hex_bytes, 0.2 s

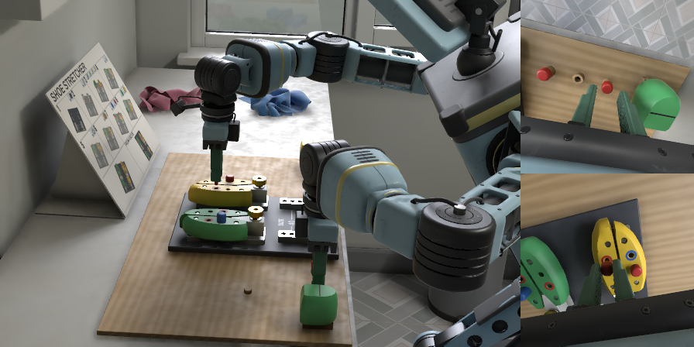R -68 655 1526, 0 100 0, 5 0 100, 16. L 123 697 1196, 0 100 0, -4 0 -100, 30. Base. Camera 757, 1 39 92, 100 -3 0

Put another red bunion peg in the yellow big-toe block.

8037F3839800800800FF47FF80088B800800800B9B800800800
